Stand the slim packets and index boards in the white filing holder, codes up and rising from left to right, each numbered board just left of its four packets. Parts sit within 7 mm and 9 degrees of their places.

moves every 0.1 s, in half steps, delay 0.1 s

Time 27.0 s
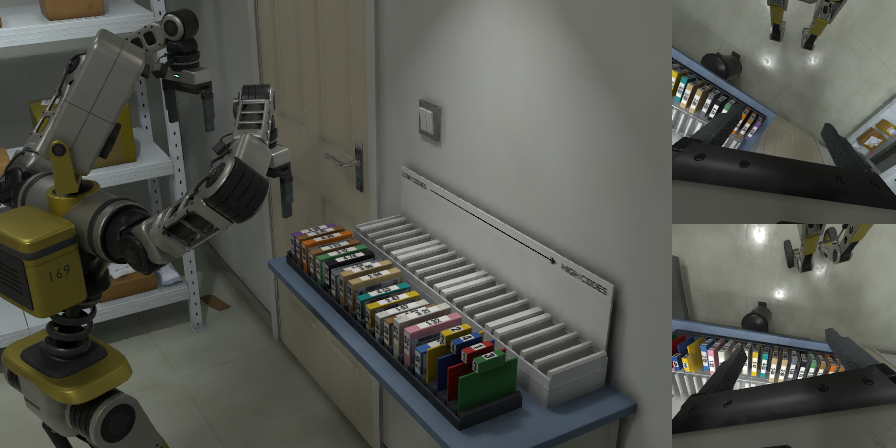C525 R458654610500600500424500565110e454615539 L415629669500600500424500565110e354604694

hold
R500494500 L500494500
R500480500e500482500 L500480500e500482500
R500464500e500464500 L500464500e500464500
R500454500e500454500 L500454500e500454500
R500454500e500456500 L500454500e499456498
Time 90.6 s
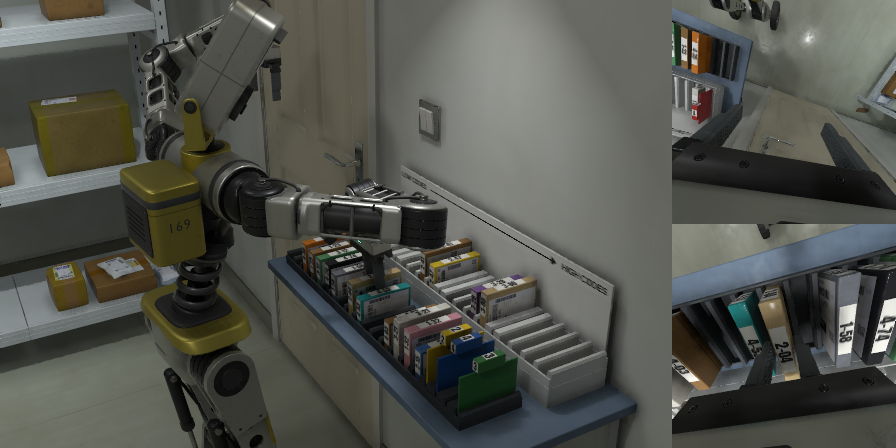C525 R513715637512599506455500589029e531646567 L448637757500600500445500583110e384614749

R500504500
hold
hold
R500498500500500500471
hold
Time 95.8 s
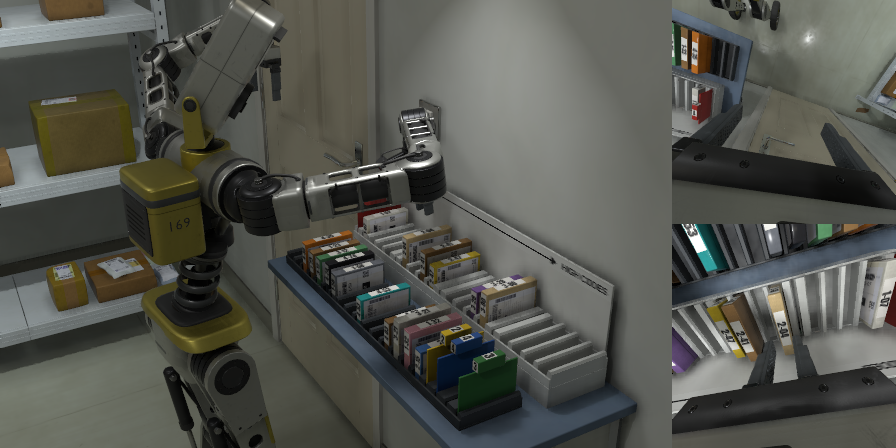C525 R543682670513599507455500589025e534633594 L448637757500600500445500583110e384613749

R431480473500500500504e498484476
R417508470e500496475
R413526468
R410534466
R413544468
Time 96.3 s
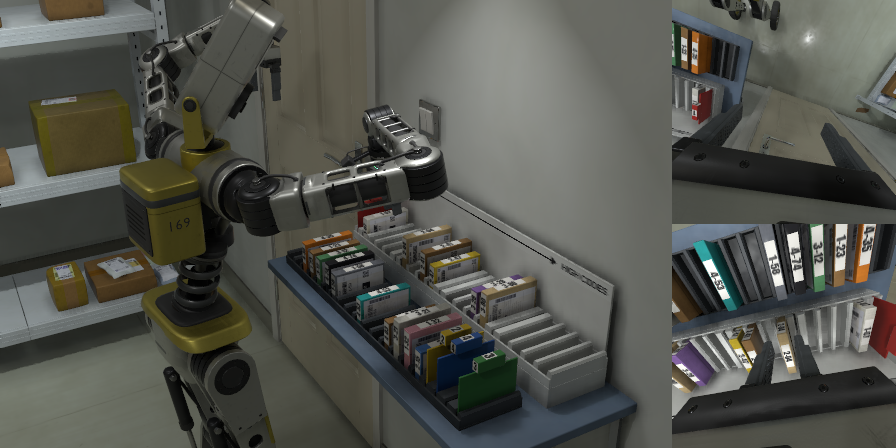C525 R520682661513599507455500589029e533630588 L448637757500600500445500583110e384613749

R419556470
R436570476
R454582483e504532514
R472578489
R488558495
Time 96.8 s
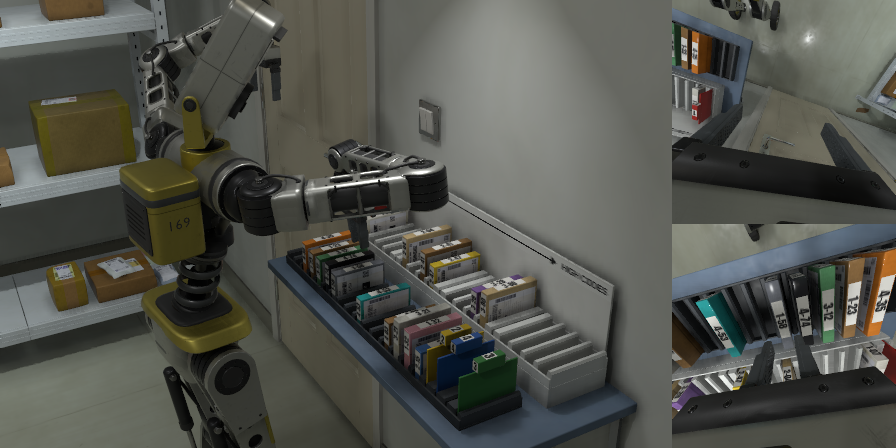C525 R504701654513599507455500589029e534638590 L448637757500600500445500583110e384613749

R498534499
R500514500
hold
hold
R500518500
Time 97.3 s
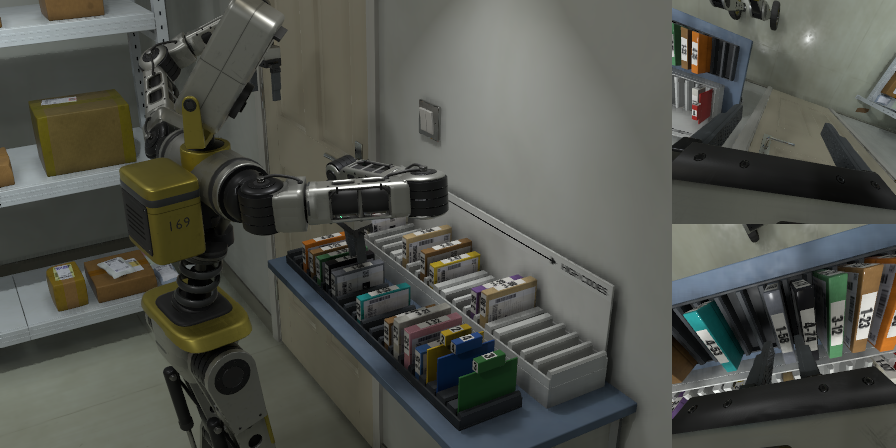C525 R504706654513599507455500589029e534640590 L448637757500600500445500583110e384613749

R500538500
R500546500
R500540500
R500526500
R500512500
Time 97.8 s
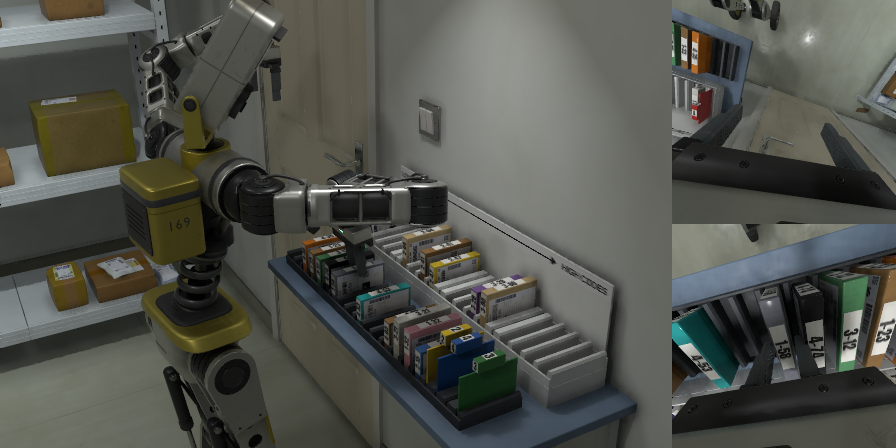C525 R504715654512599506455500589029e534645591 L448637757500600500445500583110e384613749

hold
hold
R500500500500500500471
hold
hold
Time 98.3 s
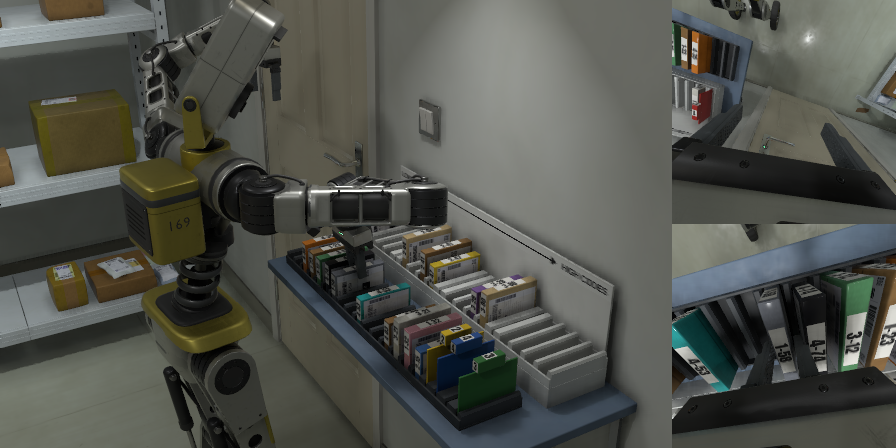C525 R504716654513599507455500589021e534646591 L448637757500600500445500583110e384613749

hold
R500498500
R500486500
R500468500
R500446500e499466496
R500428500e498454494
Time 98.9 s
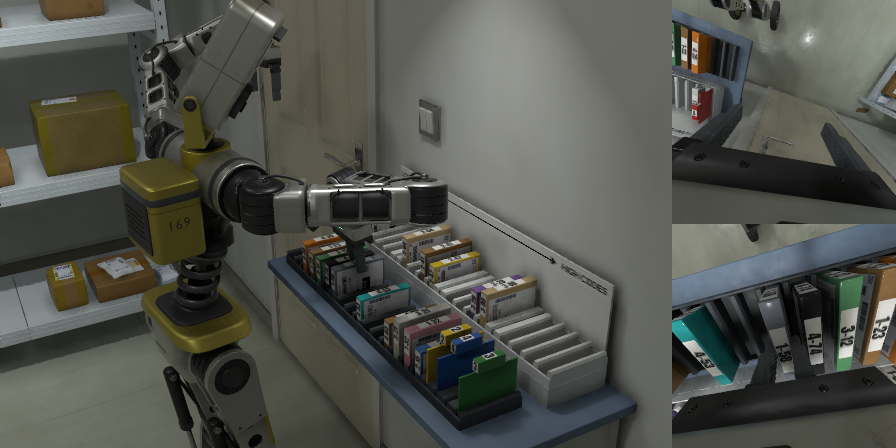C525 R504711654513599507455500589020e534645590 L448637757500600500445500583110e384613749

R500420500
R500422500
R500440500
R500462500
R500482500
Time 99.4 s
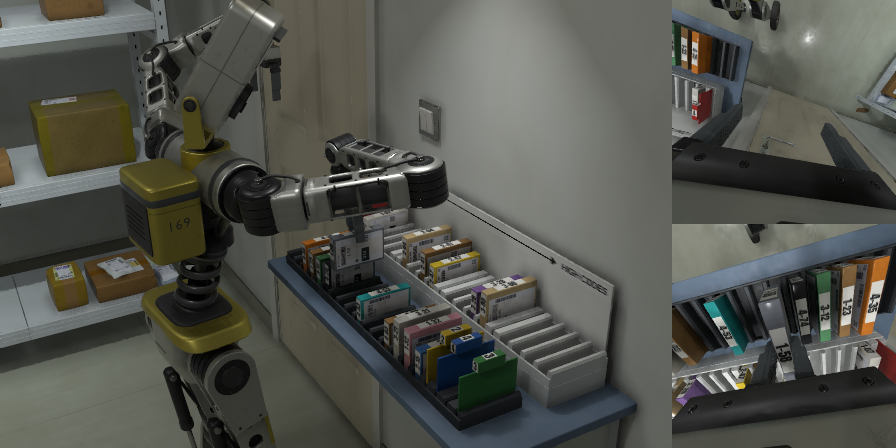C525 R504692654513599506455500589020e534633589 L448637757500600500445500583110e384613749

hold
hold
hold
R511494510
R522486521
R539474537
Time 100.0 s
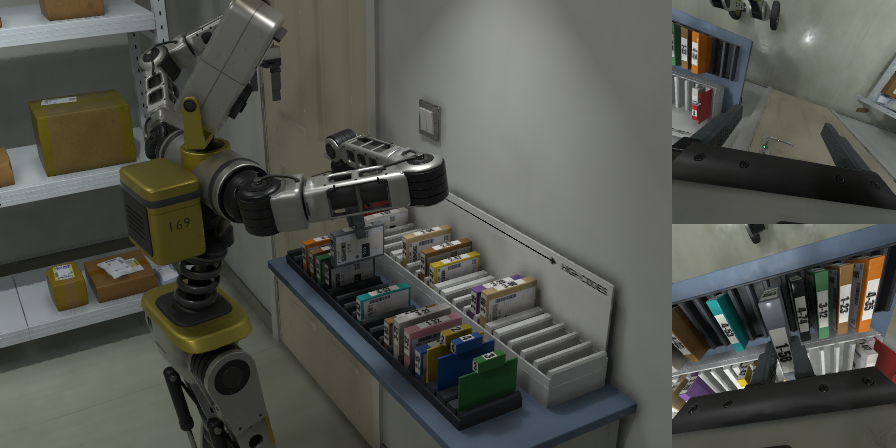C525 R506690656513599507455500589020e534632589 L448637757500600500445500583110e384613749

R553464552
R562458560e495480535
R567458563e494480539
R570464566e494486545
R570474568e493492550
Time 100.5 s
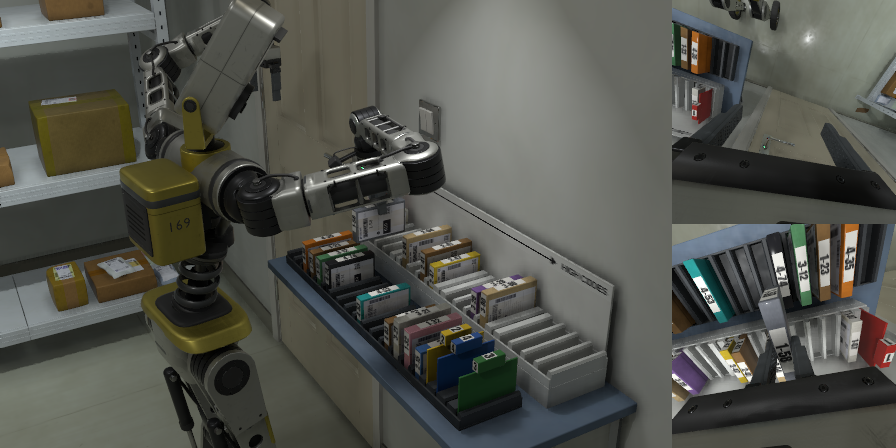C525 R521680671512599506455500589020e532628599 L448637757500600500445500583110e384613749

R567492563
R559512557
R545540544
R531564529
R519580516
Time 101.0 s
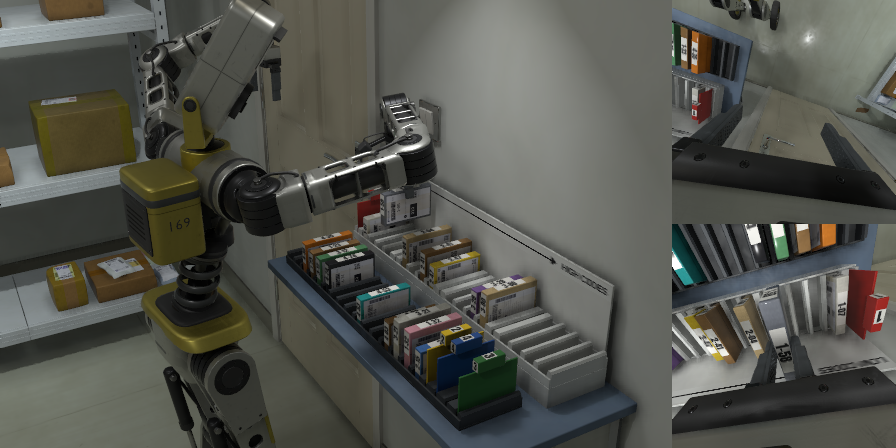C525 R535682685512599506455500589020e531631609 L448637757500600500445500583110e384613749

R508584506
R500578500e502530501
R498564499
R498544501
R500528500
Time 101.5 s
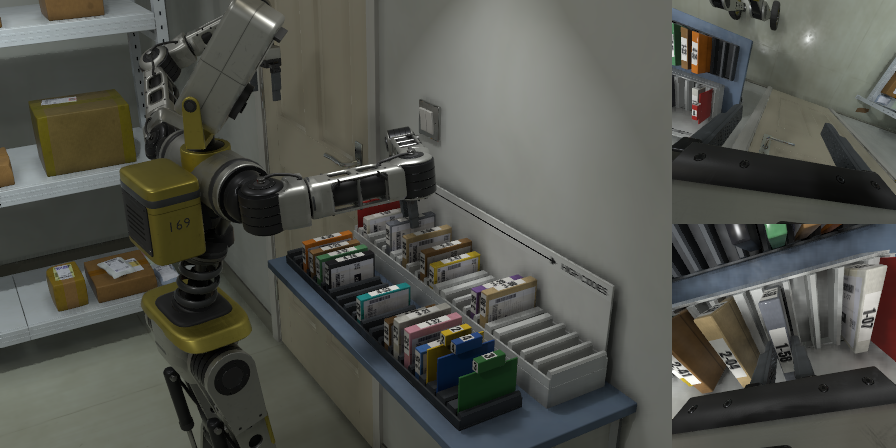C525 R537703687513599506455500589020e531641612 L448637757500600500445500583110e384613749

R500512500
hold
hold
R500500500500500500514
R500500500500500500505
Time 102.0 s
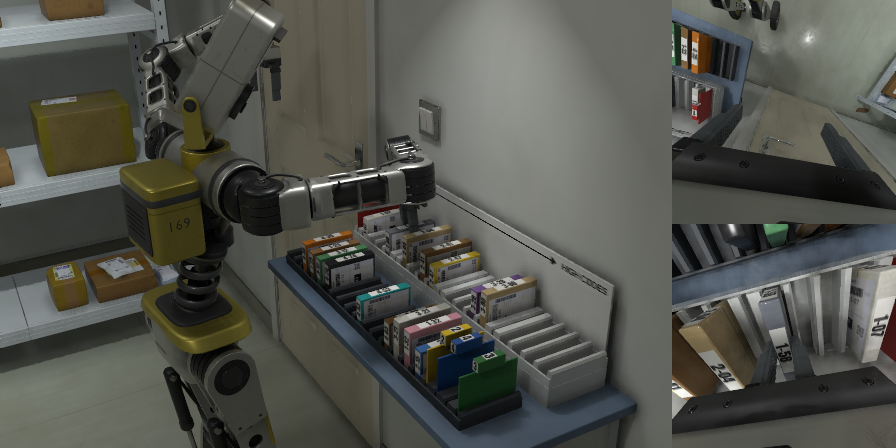C525 R537706687513599507455500589024e531642612 L448637757500600500445500583110e384613749

hold
hold
R500490500
R500470500
R498442501
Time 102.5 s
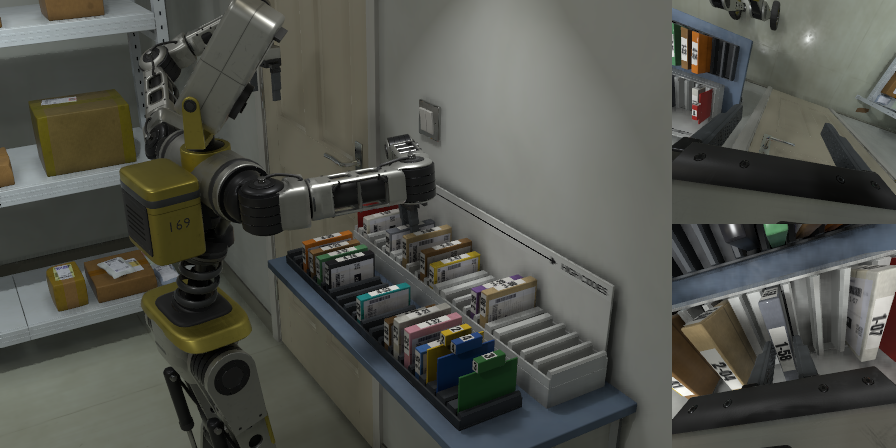C525 R537703687513599507455500589025e531641612 L448637757500600500445500583110e384613749

R493414498
R479412497
R462430496e495460497
R440464493498500501503e496472499
R418496489e498488501
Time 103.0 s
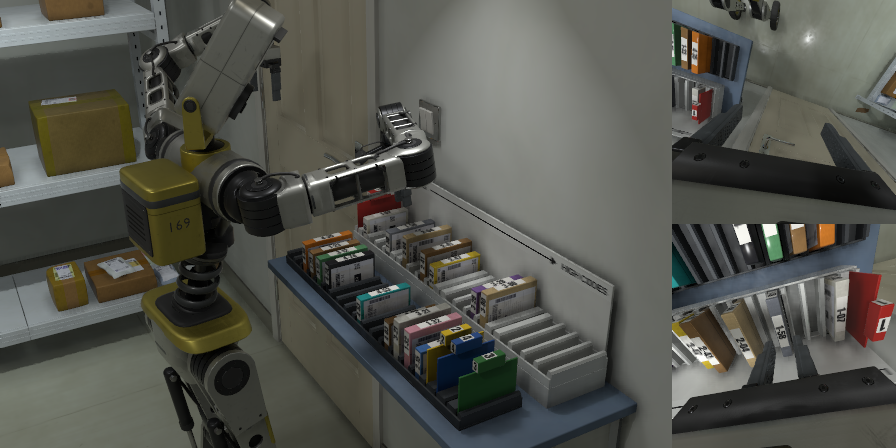C525 R529685686513599506455500589029e530631611 L448637757500600500445500583110e384613749

R401516487e498496507
R395522487
R395524487
R395526487
R408538489
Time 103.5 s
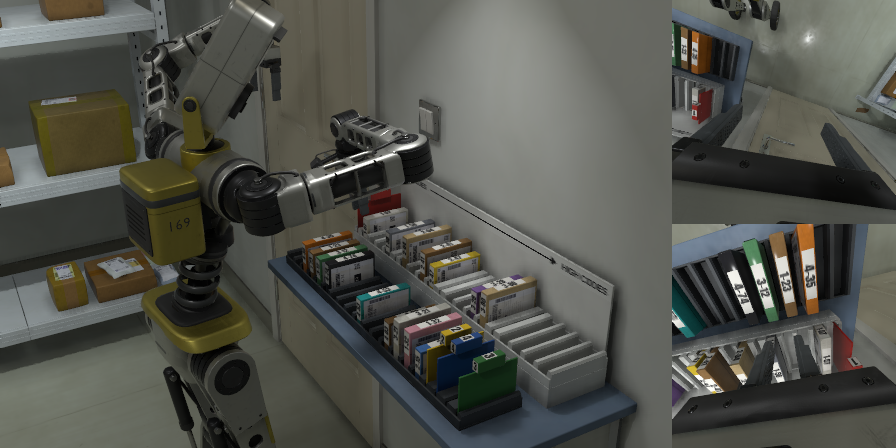C525 R501690682513599506455500589028e529632615 L448637757500600500445500583110e384613749

R431558492
R457566495
R481556497e499524511
R496536499e499510504
R500516500e499506502
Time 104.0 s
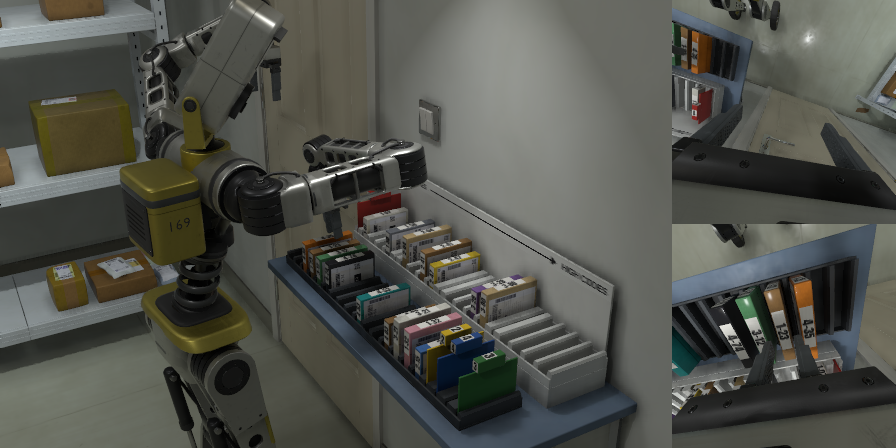C525 R491704680513599506455500589028e527638621 L448637757500600500445500583110e384613749

hold
hold
hold
R500518500
R500538500
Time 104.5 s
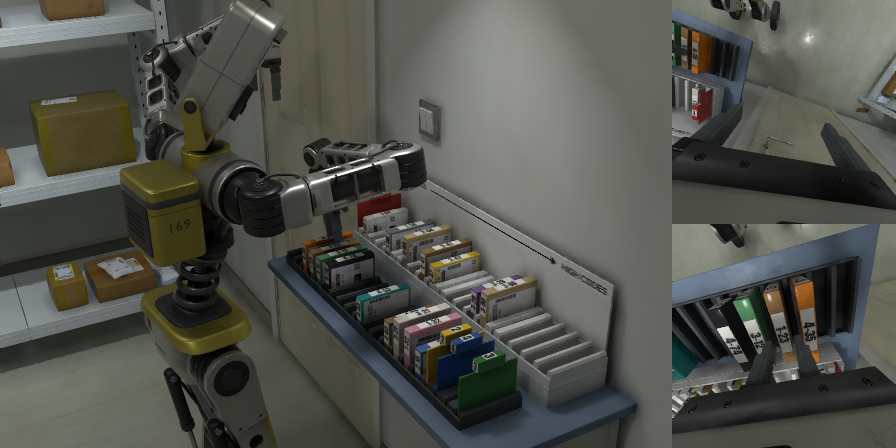C525 R491706680513599506455500589028e527639621 L448637757500600500445500583110e384614749

R500546500
R500540500
R500526500
R500512500
hold
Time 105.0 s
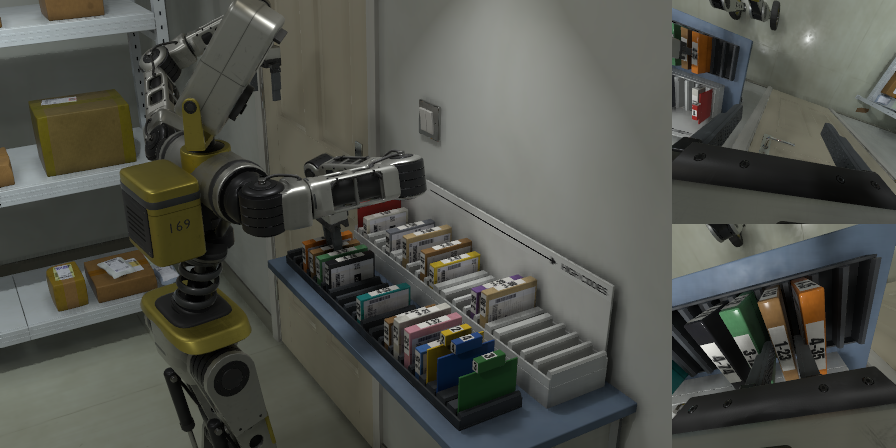C525 R491715680513599506455500589028e527644622 L448637757500600500445500583110e384614749

hold
R500500500500500500471
hold
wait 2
R500496500
R500480500
